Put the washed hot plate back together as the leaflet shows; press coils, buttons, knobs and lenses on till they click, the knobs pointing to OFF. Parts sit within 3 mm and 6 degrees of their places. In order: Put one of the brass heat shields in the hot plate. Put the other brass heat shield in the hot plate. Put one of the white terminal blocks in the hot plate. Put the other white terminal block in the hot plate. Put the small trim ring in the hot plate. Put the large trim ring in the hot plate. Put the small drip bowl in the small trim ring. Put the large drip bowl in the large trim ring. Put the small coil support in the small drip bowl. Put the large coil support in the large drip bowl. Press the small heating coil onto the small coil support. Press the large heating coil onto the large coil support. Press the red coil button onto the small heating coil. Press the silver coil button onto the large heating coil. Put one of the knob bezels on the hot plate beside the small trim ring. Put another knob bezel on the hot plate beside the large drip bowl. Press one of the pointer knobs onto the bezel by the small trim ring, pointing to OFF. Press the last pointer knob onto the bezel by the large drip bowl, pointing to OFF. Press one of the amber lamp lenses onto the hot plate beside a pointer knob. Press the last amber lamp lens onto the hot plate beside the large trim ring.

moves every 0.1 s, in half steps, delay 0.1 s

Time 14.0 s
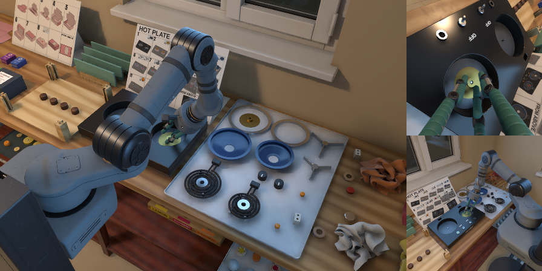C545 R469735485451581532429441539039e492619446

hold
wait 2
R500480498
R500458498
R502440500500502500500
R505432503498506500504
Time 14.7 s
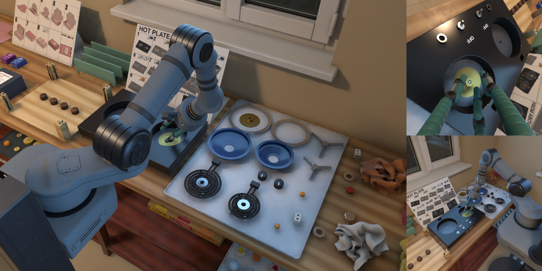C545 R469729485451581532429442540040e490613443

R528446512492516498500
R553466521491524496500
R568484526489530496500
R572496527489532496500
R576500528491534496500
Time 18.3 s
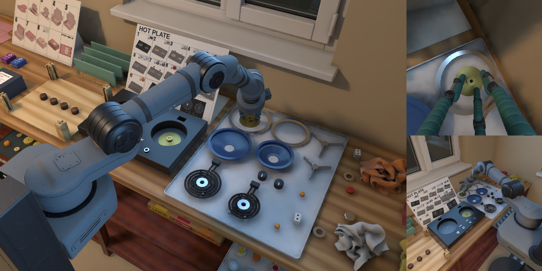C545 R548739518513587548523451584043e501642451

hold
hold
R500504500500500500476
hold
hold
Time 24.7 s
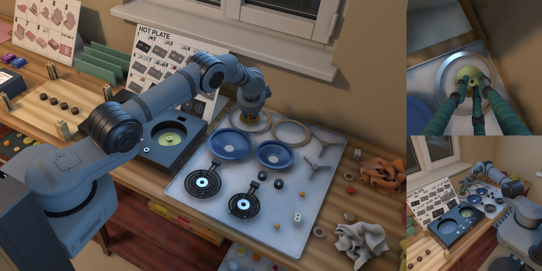C545 R546734518511588547516452586027e500634451

R419440467488466500500
R405454464488464500500
R397466466489462502500
R392474469491462502500
R391482473491462502500
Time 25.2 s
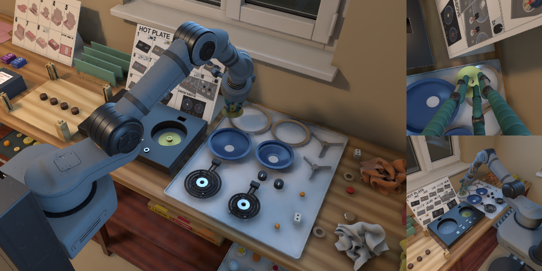C545 R523720509499591540486460591027e491612448

R390486477491462502500
R387490483493462505500
R384494486495464505500
R386496489497464505500
R385498492497462505500
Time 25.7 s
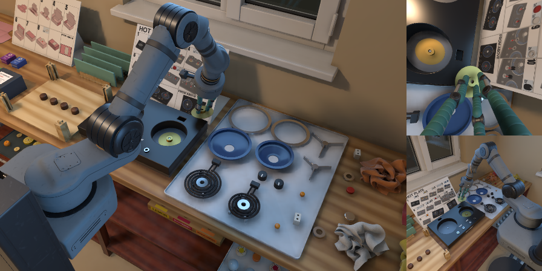C545 R493717504485593533457464583026e479603449

R384500496497462505500
R387504501499462504500
R389504505501464506500
R388506507503464507500
R390508510503464507500
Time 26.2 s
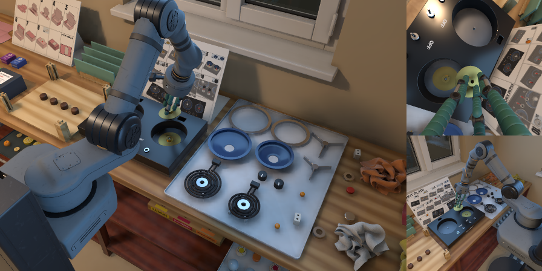C545 R463717505471593525433462564027e467602456

R391510512505464507500
R390512516506464509500
R394514519506466509500
R402518518506468509500
R415522517507472508500e468536528
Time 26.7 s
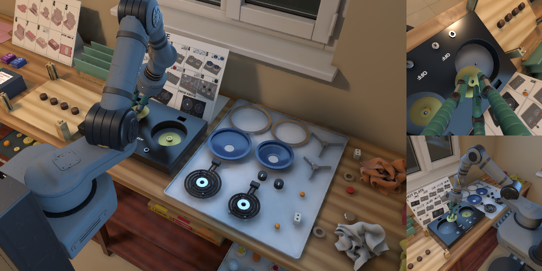C545 R433721509458589516418455536027e455607465

R440522514507480506500
R466520507505488505500
R487524503504494503500
R498528502
R502528502
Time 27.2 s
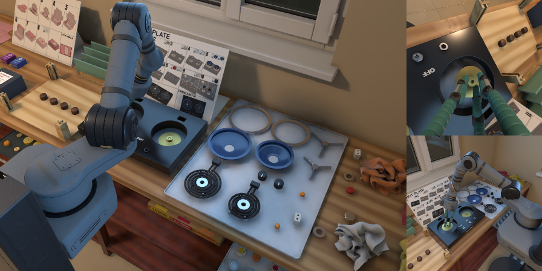C545 R421728511452587513416451522027e452614470

R502522500500500500500
R500514500
R500508500
R500504500
hold
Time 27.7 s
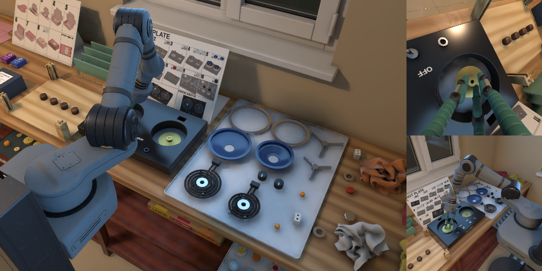C545 R421732512452587513416450522027e452617471

hold
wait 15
R502500500
R504500503
R507502504
R509504504
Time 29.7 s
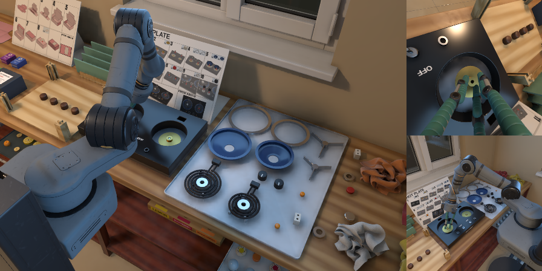C545 R422732512452587513416451522027e453618471

R509504504
R506506501
R500510500
R500510500
R500510500
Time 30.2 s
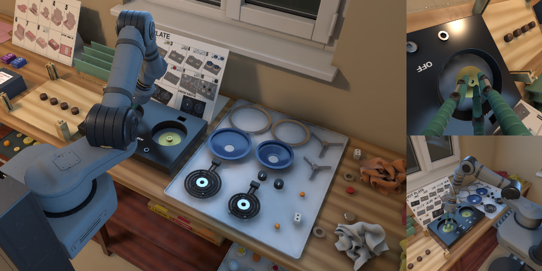C545 R423734512452587513416451522027e454620472

R500510500
R500510500
hold
R500500500
hold
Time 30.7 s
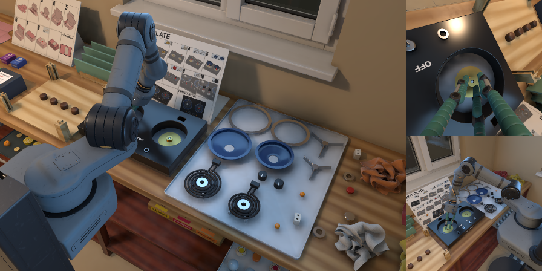C545 R423736512452587513416450522026e454621473

hold
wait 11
R500498500500500500514
R500498500500500500513
hold
hold
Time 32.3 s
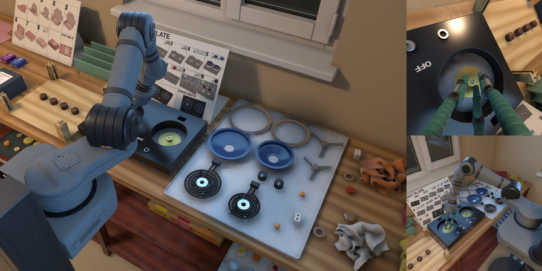C545 R423735512452587513416450522036e454621472

hold
hold
hold
R500480500
R500454500
R500428498
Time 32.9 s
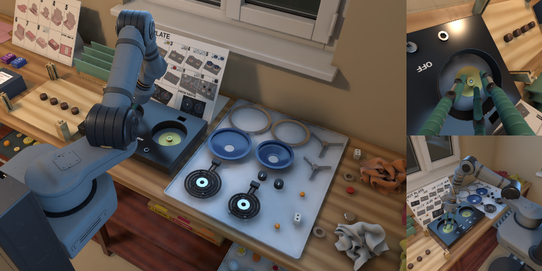C545 R423731513452587513416451522040e453617471

R508416493498502500511
R534434474495506497500
R565462454491512496500
R584484440489516496500
R591492435489516496500
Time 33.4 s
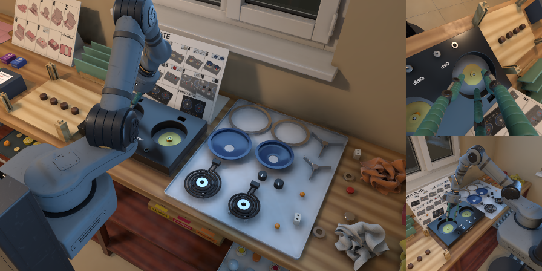C545 R433716506456589513417454530051e456605462

R592496433487516493500
R590500433487516493500
R590502433489516492500
R592504433489516492500
R592504433489518494500
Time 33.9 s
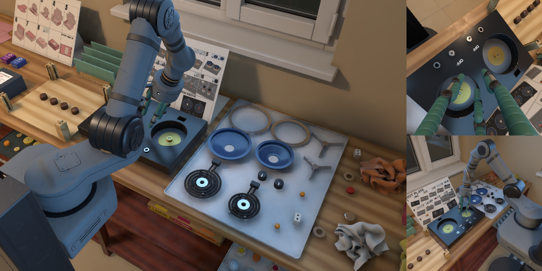C545 R460716485464593511421463548051e471598448

R591504435489518492500
R591506435489518492500
R589506435489518492500
R589506435489516492500
R592506433489516492500
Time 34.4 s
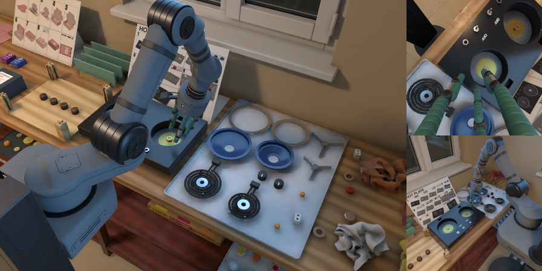C545 R484717468471595508428473564051e483597437

R592508433492518490500
R591508435492518490500
R592508433492518490500
R592508433492518490500
R592508433494520491500
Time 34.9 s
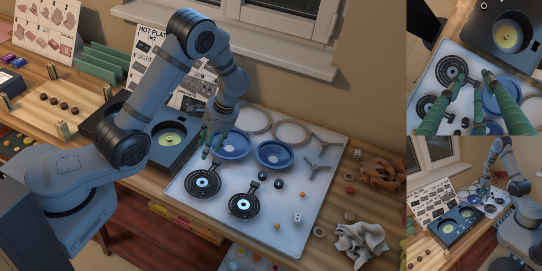C545 R509719449480598505438483577051e495599425

R591508437494518491500
R591510435494518491500
R591510435494518491500
R589510435494518491500
R589512435494520491500
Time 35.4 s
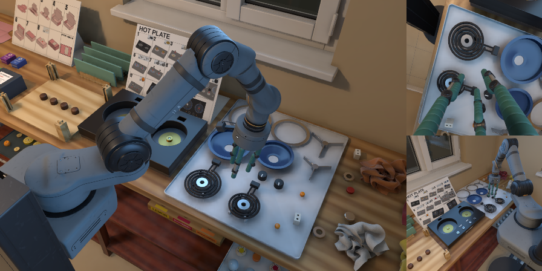C545 R533721431488599503452491587051e506604413

R591512435496518489500
R591512437496518489500
R589512437496518489500
R589514437496518489500
R589516435496518489500
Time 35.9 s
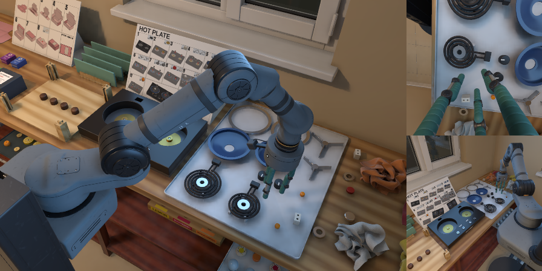C545 R557725413496600501468498595051e516613403

R586518438496518489500
R572516450498516491500
R554514466500512492500
R535512477499506494500
R521510486499504496500
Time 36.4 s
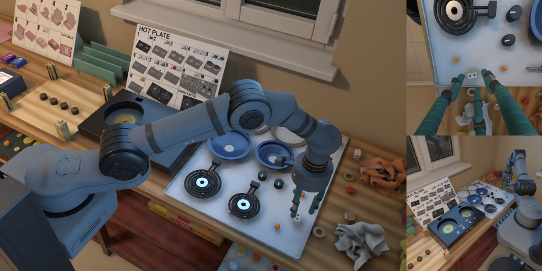C545 R574729401502600499480501598051e522625395

R513508495
R507506497
R502504500500500498500
R500502500
hold
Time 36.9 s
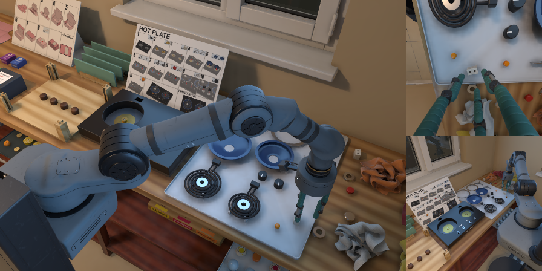C545 R576731399504600499481502598051e523626395

hold
hold
R498516500
R498532500498502498500
R498534500
R500526500500500500475
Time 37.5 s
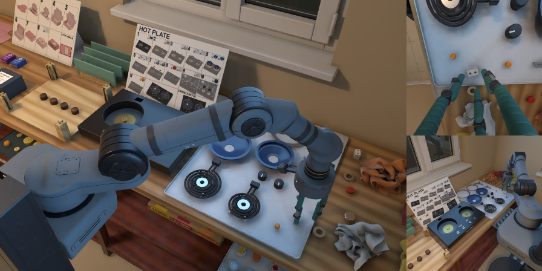C545 R575735399504600498482503598051e523629395

R500514498
R500506498
R502502500
hold
hold
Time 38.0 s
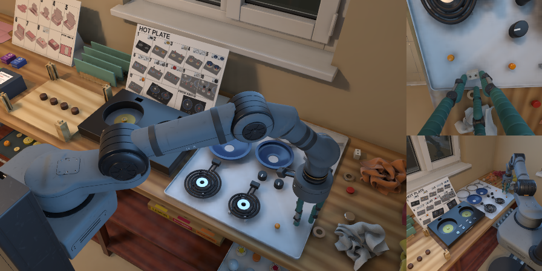C545 R575738399504600499482502598036e524630395

hold
hold
R490486508500496500500
R477472522500492500500
R457464542500486500500
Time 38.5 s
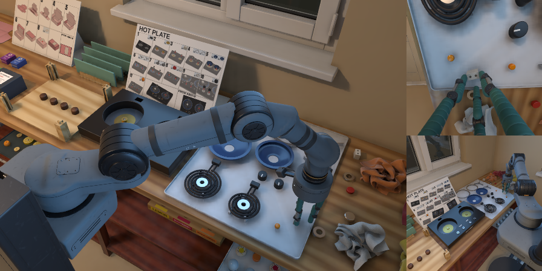C545 R574736401504600499480502598035e522626396

R439466559498482502500
R428470571498480502500
R426476572500478502500
R424478572500478502500
R424482572499480504500
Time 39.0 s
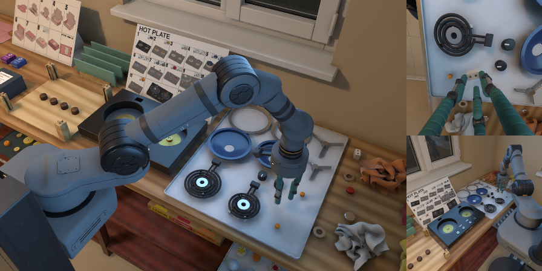C545 R557728418505600499462503593035e512610409

R426484572499480504500e462470543
R425486574500478502500
R424488572502478502500
R423488574502478502500
R423488574500480502500
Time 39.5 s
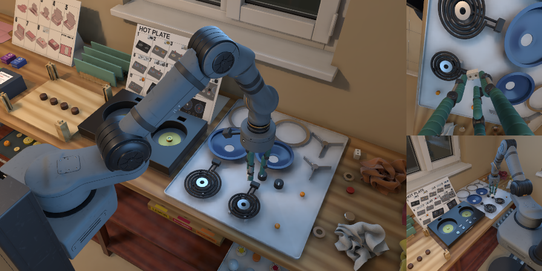C545 R539724436505600500446503584035e503604419

R425490574500480502500
R425490574500478502500
R423492574500478502500
R423492574500478500500
R423492576500478500500
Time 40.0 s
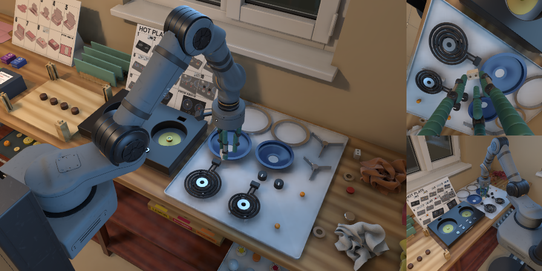C545 R516721458504600500429503570035e487599436

R423492574502480502500
R423494574502480502500
R426496572500478500500
R423496574500478500500
R423496576502480500500
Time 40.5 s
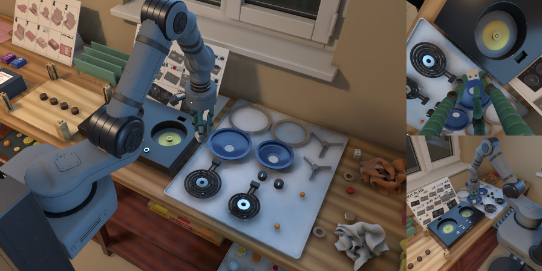C545 R496719479504600501416503554035e472598449

R423496576502478500500
R425496574502478500500
R426496572500480502500
R425498574500480500500
R423500576502478500500
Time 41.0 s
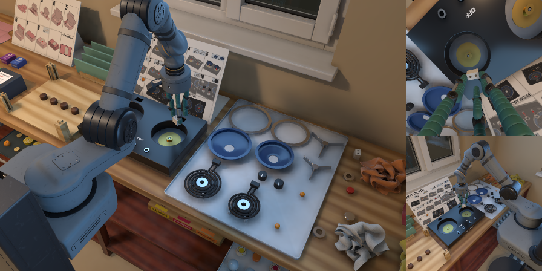C545 R475718499503600502407502537035e458601461

R423500574502478500500
R423500574502478500500
R423502574502478500500
R425504574502480500500
R428506573502480500500
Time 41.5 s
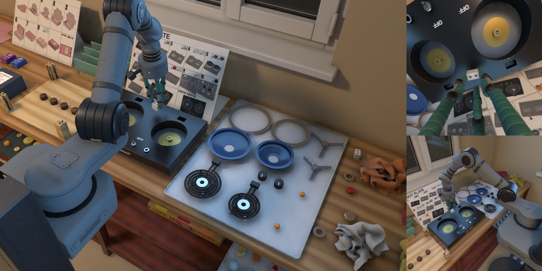C545 R454718520503600503401502517035e444609473

R428510569502480500500
R443512556502484498500
R458512542502488498500
R474510527502492500500
R487510516502494500500
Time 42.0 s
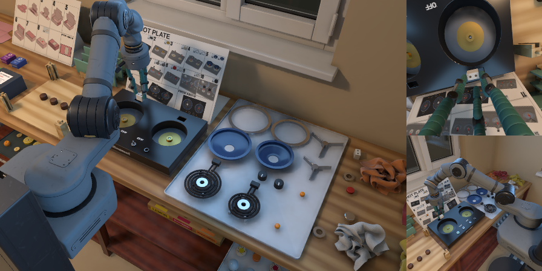C545 R439721535503600503400503502035e434619482

R494508509
R497506505
hold
hold
hold
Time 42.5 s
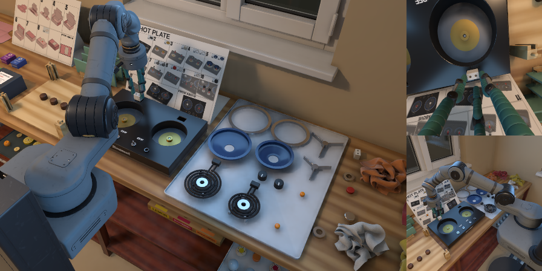C545 R437723537503600504400503500035e433620482

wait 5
R502502500
R504506503
R504508503
R500510500500498500500
R500510500
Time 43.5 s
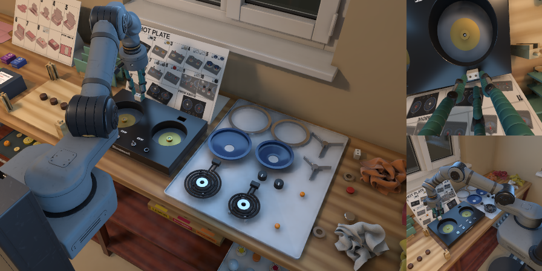C545 R438724537503600504400503500035e433622483

R500510500
R500510500
R500512500
R500512500
R500508500
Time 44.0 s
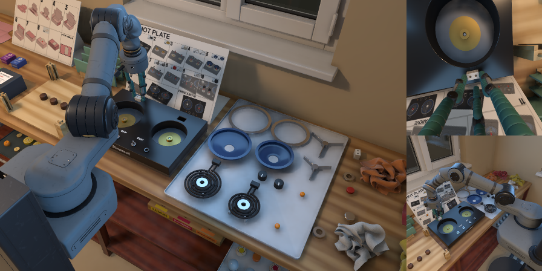C545 R438727537503600504400503500035e433623483

R500500500
hold
hold
hold
hold
hold
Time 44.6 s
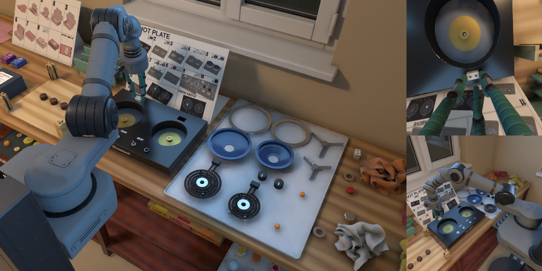C545 R438727537503600504400503500035e433623483

R500500500500500500515
R500500500500500500511
hold
hold
hold
hold
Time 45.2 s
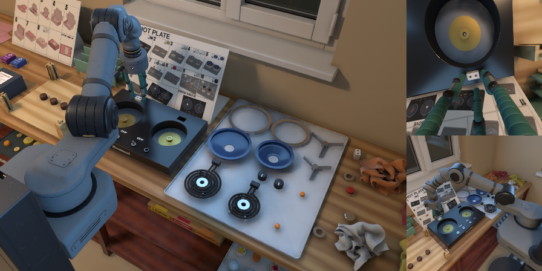C545 R438727537503600504400503500046e433623483

R504482499500504500485
R513466495502510498500
R536464483506520499500
R557470473510528500500
R570476470512534500500
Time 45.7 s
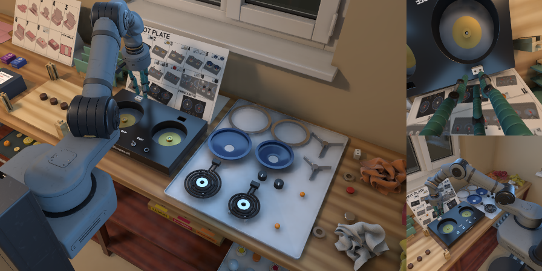C545 R445720534504600508401503514031e438615478

R572480468512534500500
R572486466512534502500
R575488464512536502500
R577488465512534502500
R576490467512534502500
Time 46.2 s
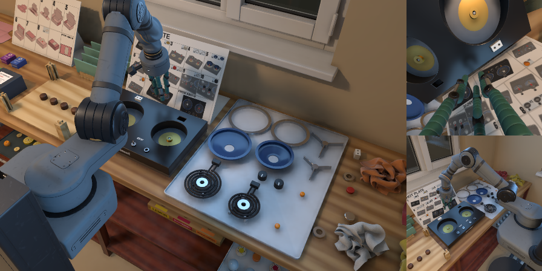C545 R465716525507598519411497545031e450604468

R576492467511534504500
R574492466513534505500
R577492465513534505500
R575492464513534507500
R574492466515532507500
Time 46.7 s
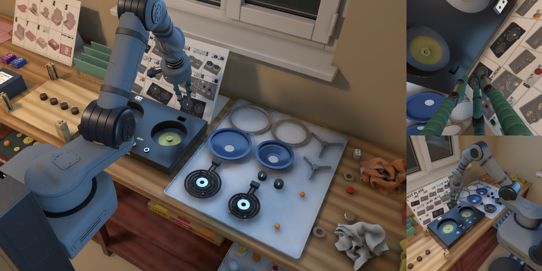C545 R485714515510595528430486570031e463600457

R576494467515532507500
R574494466514532509500
R574494466514532509500
R574494466514532511500
R574494466516532511500
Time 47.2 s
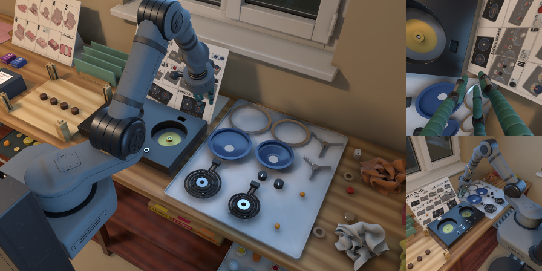C545 R506712506513592538456471585031e477600445

R576494467516532511500
R576494467518530512500
R574494466518530514500
R574494466518530514500
R576494469518528514500
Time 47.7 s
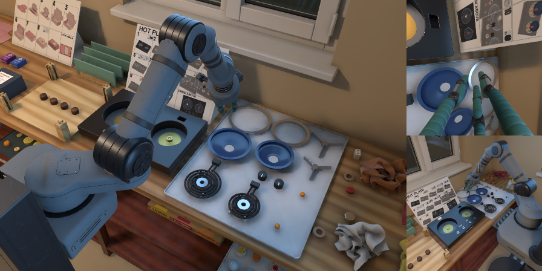C545 R527711496515587547487454588031e490605428

R574496468518528514500
R576494467517530516500
R574494466517528516500
R565496471516524513500
R552498478512518511500
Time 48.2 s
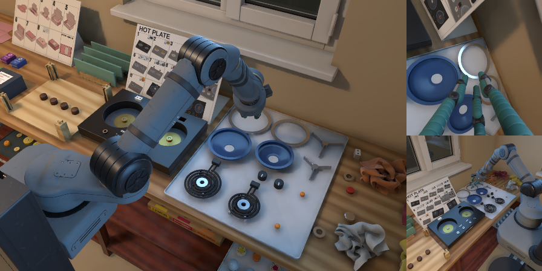C545 R546710487517581556516442580031e500611416

R534498485507512506500
R518500492505508503500
R507500497
hold
hold
